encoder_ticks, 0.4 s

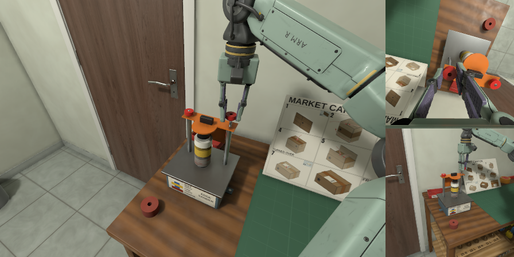R joints 41 117 -65 91 -61 111 -127, 670 94 293, 0 0 -100, -15 99 0, 27. Torso joints 618. Base. Head 22 35. Camera 237 33 544, 76 30 -58, 37 -93 0
2510,3376,1303,3080,1354,3315,605,27,618,0,0,2048,2295,2451

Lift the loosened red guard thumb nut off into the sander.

2652,3431,1263,3307,1442,3138,1213,24,618,0,0,2048,2294,2451
